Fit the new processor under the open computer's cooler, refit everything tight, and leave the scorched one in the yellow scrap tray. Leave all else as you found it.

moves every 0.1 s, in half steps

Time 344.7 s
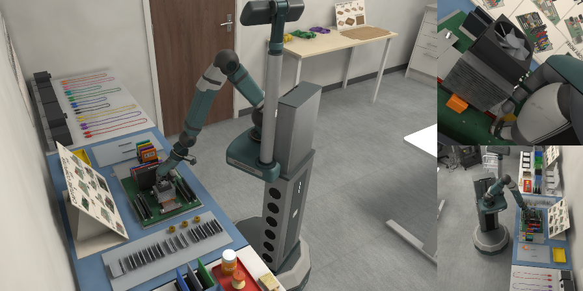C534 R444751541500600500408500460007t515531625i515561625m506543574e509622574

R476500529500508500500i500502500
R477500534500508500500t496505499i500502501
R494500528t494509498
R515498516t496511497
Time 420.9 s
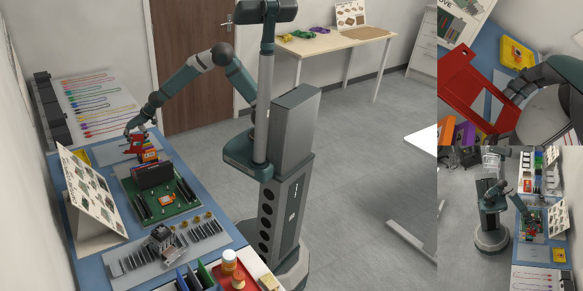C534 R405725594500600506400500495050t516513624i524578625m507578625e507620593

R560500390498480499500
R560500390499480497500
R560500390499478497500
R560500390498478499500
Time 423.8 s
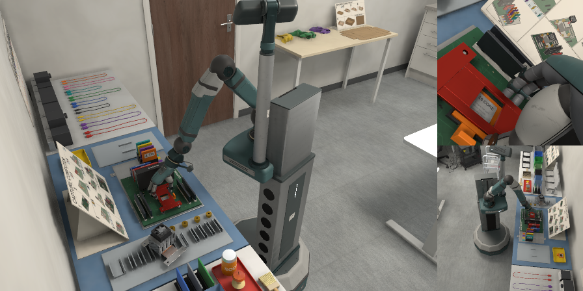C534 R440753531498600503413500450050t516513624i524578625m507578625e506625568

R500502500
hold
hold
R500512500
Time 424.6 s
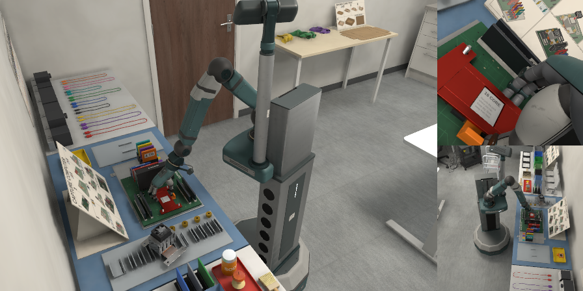C534 R440756531498600503413500450050t516513624i524578625m507578625e504627567

Rt501521497i499490499m499490498
Rt500507500i500496500m500497500
Rt500499500i500501500m500501500
Rt500497500i500503500m500503500
Rt500496500i500505500m500505500
Rt500490500i500512500m500512500
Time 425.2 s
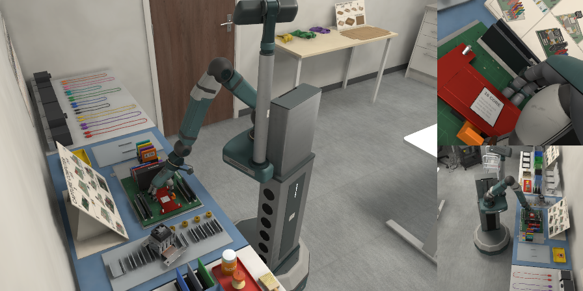C534 R440756531498600503413500450057t516509625i524581626m507581625e504627567

Rt500492500i500509500m500509500
Rt499496500
Ri499501500
R500486500
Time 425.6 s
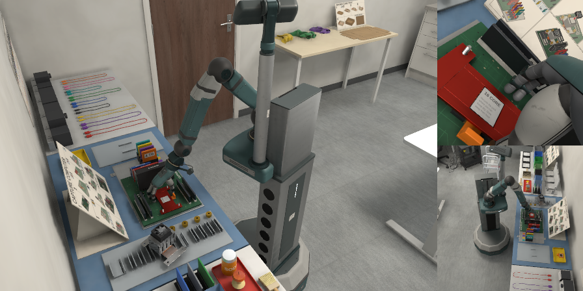C534 R440756531498600503413500450073t515503625i524590626m507590625e504627567

R500470500t500501500
R502448501
R502438501
R500456500
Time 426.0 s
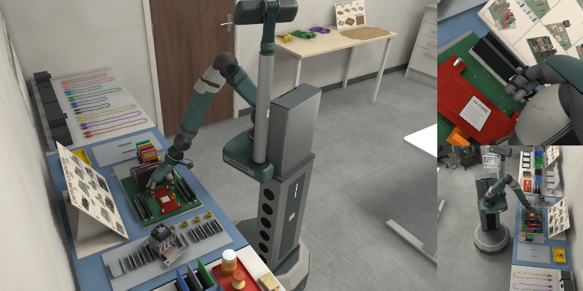C534 R441747531498600503413500450072t515503625i524590626m507590625e509622570

hold
R498498499
hold
hold
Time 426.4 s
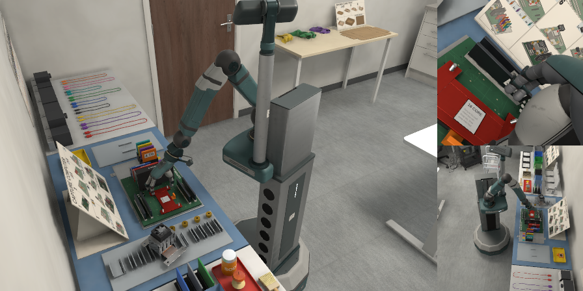C534 R440745531498600503413500450072t515503625i524590626m507590625e511621571

hold
R507486477500496500500t500487499i500512499m500513500
R514468452498492499500t500484498m500516500
R521450427498488499500t500487498
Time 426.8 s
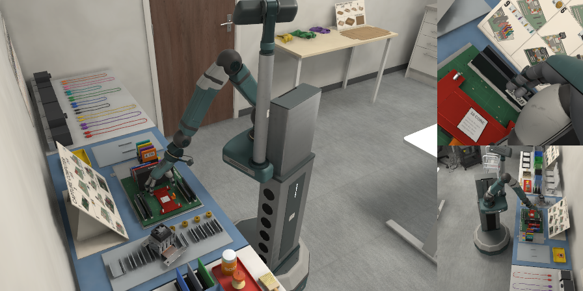C534 R442742526498600502415500448092t515493624i524600625m507601626e513620570

R524442413499486497500i500506499
R525438405497484497500
R527442399496484499500
R523456393496484499500
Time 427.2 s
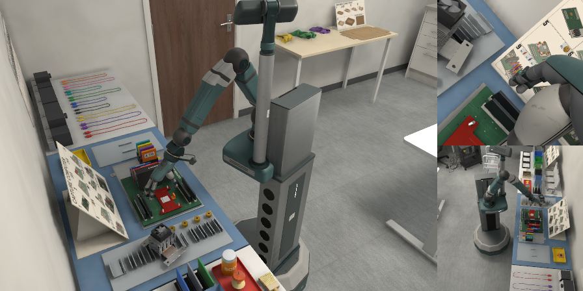C534 R446730508499600501421500439096t515488623i524606624m507606625e519618567

R516474384498482499500
R509490379498482499500
R508496377498482499500
R509498379498484499500
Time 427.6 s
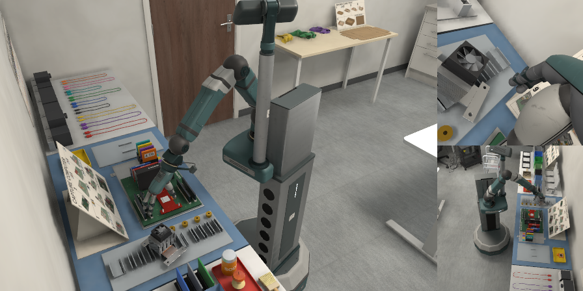C534 R448726484500600500429500429096t515488623i524606624m507606625e517623558

R508500383498486499500
R506500400498488499500
R504500422499490502500
R504500456
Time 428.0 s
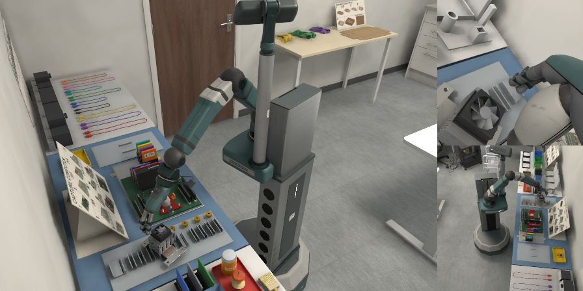C534 R449726466500600501435501424096t515488623i524606624m507606625e514630547

hold
hold
hold
hold
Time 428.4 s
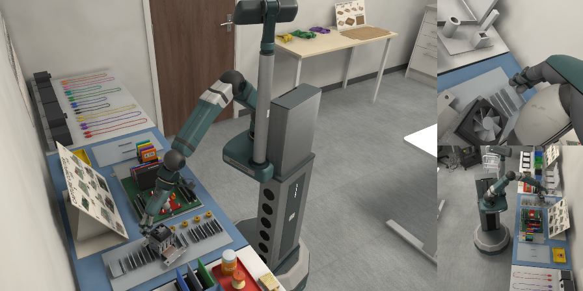C534 R449726462500600500436500423096t515488623i524606624m507606625e514631546

R500500500500500500500
hold
R502510501
R506534502
R508556501
